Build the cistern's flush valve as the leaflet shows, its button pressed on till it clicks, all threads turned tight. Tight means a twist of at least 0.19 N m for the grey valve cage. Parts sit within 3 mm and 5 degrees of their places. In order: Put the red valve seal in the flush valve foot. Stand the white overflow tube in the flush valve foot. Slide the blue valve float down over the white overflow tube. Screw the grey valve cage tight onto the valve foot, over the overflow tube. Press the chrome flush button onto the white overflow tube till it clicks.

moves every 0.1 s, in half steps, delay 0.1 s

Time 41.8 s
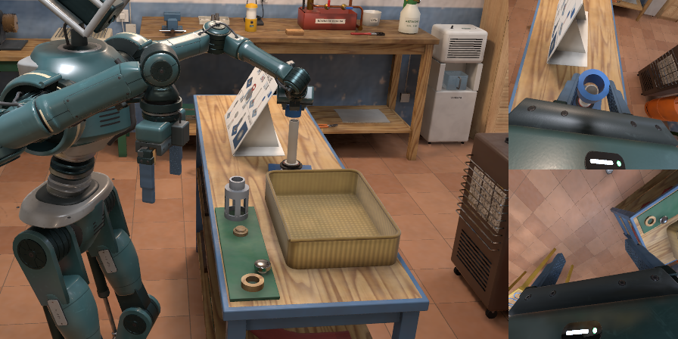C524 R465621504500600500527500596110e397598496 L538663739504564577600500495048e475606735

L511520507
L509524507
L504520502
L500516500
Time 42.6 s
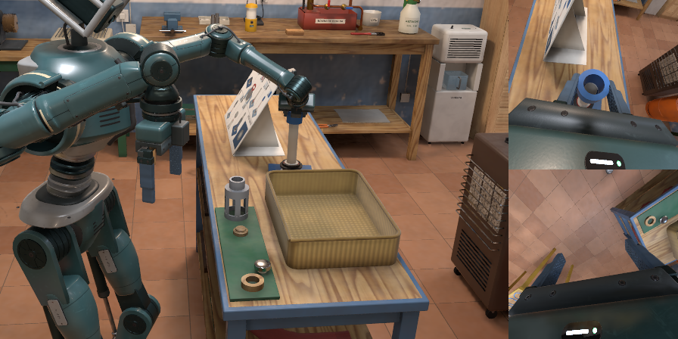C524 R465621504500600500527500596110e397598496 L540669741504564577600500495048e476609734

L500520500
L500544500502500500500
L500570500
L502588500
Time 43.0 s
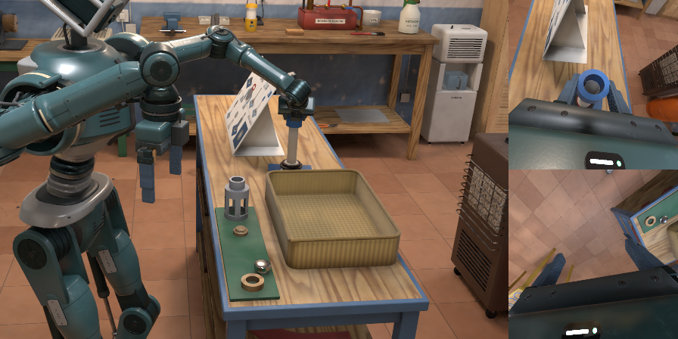C524 R465621504500600500527500596110e397598496 L539673740504564577600500495048e477610733

L502594500
L500590500500500500500
L500570498
L500552498e514522480
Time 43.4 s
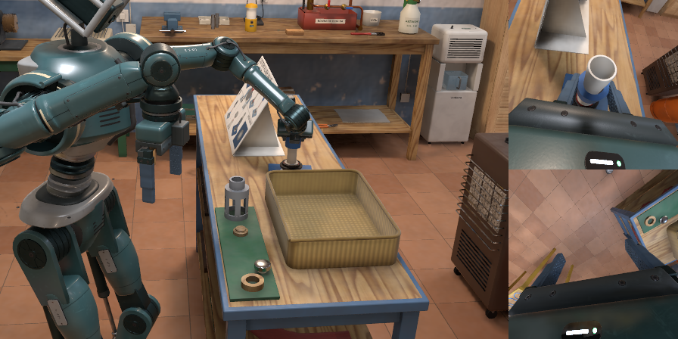C524 R465621504500600500527500596110e397598496 L540692741503563577600500496048e481618728

L500536498e510512485
L500530500
L500526500
L500522500
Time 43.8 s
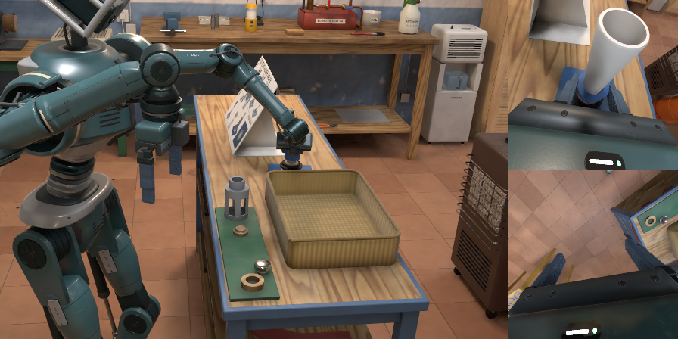C524 R465621504500600500527500596110e397598496 L539701740503563577600500496048e484622725

L500514498
hold
L500500500
hold
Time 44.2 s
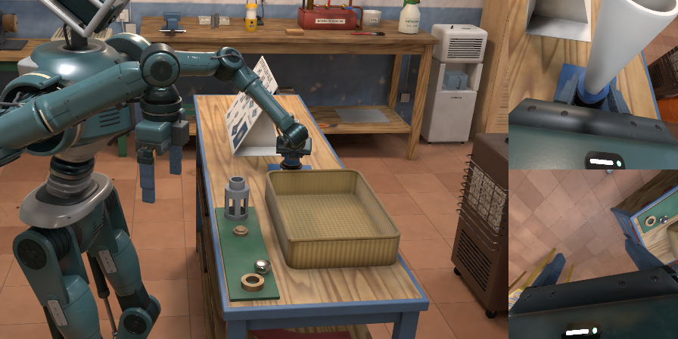C524 R465621504500600500527500596110e397598496 L539705740503563577600500496048e484624724

L500500500502500500518
hold
hold
hold
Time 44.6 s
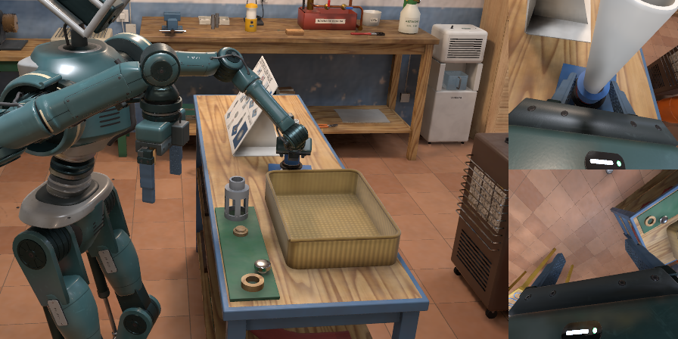C524 R465621504500600500527500596110e397598496 L539705740504563578600500496064e484624724

hold
hold
L498488486500500500496
L498472466
L496456444
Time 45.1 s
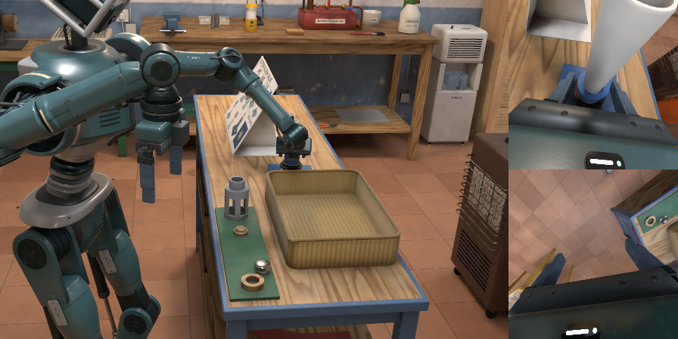C524 R465621505500600500527500596110e397598496 L539704739503563578600500496062e484624724

L490448427496502500500
L475456418484506502500
L458470416474510503500
L446480413468512504500e478474535
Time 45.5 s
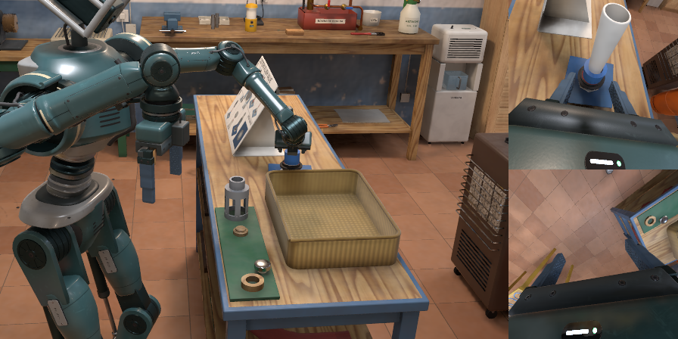C524 R465621504500600500527500596110e397598496 L537694725505566575600500493062e484618724

L442484412464514506500e475480531
L442488410464514506500e479484525
L442490412465512508500
L442490412465512510500
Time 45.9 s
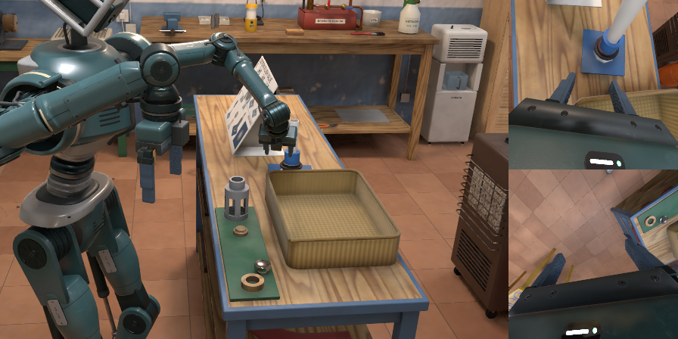C524 R465621504500600500527500596110e397598496 L525690706509583556599500483062e479614731

L444490412465512510500
L442492410465514510500
L442494410467514510500
L444494414467514510500e498496502
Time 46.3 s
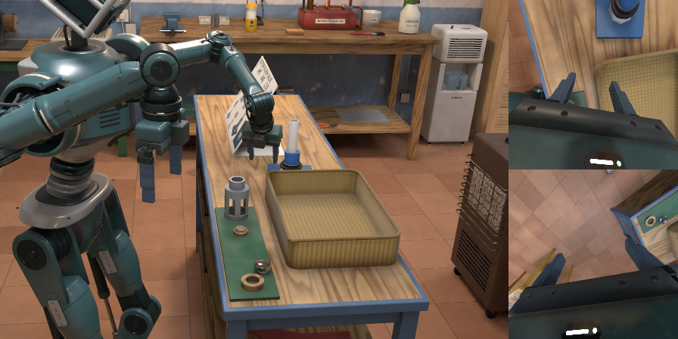C524 R465621504500600500527500596110e397598496 L512687687508594532596501474062e477614734

L446496417467512510500
L449500425469510510500
L454506435475510509500
L466514449483508506500
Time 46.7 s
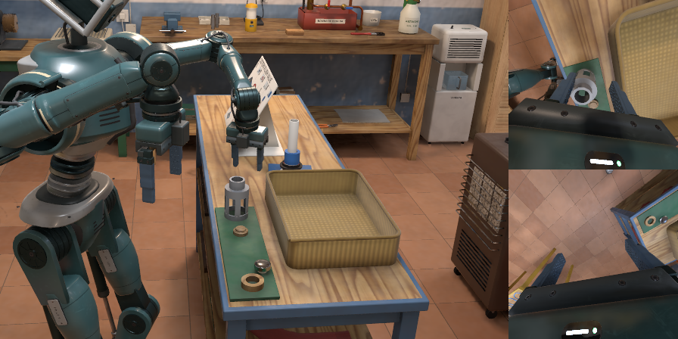C524 R465621504500600500527500596110e396598496 L500686670503600509594500465062e477614734

L478520464488504503500
L488516483494502503500
hold
L500500500
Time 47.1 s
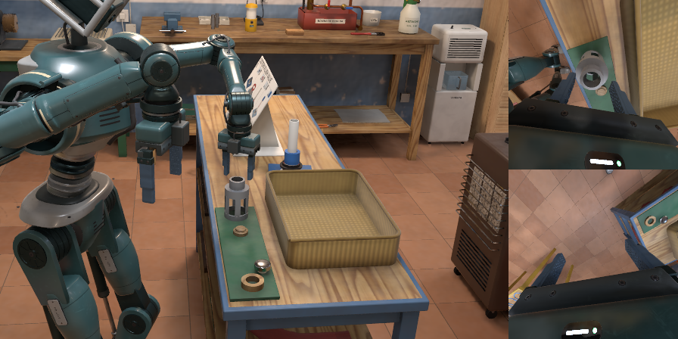C524 R465621504500600500527500596110e396598496 L495689662500600500592500461062e478616733

hold
L500502500
L498514500498500500500
L496526502
L498528502498500500500
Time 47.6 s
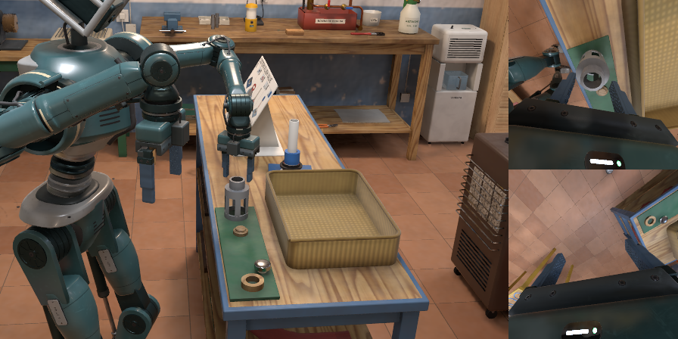C524 R465621504500600500527500596110e396598496 L494691662500600499592500461062e478616733

L500524500
L500516500
hold
hold
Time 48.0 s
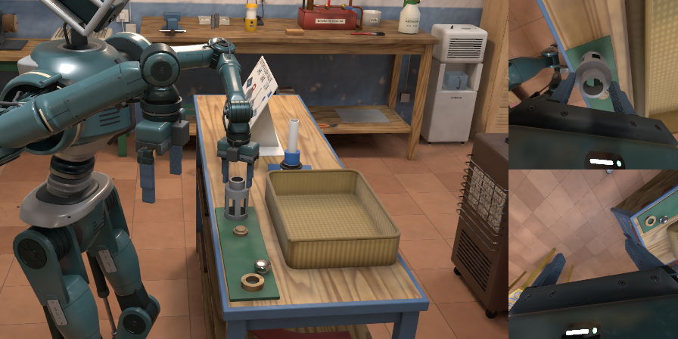C524 R465621504500600500527500596110e396598496 L494696662500600499592500461062e478618733

hold
L500500500500500500460
L500500500500500500460
L500500500500500500460
L500500500500500500460
L500500500500500500460
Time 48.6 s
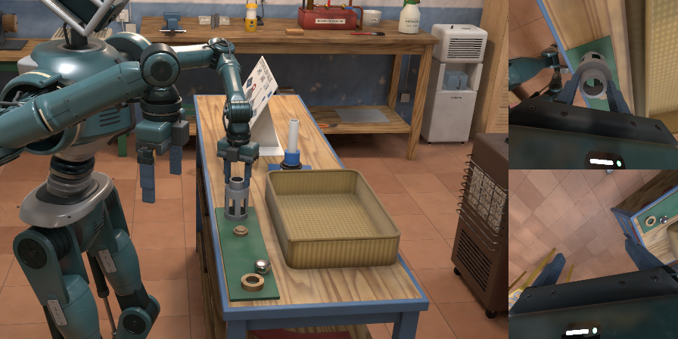C524 R465621504500600500527500596110e396598496 L494696662500600499592500461046e478619733

L500500500500500500490
L500500500500500500490
L500500500500500500490
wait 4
L500480500e500484502
L502458504500498500500
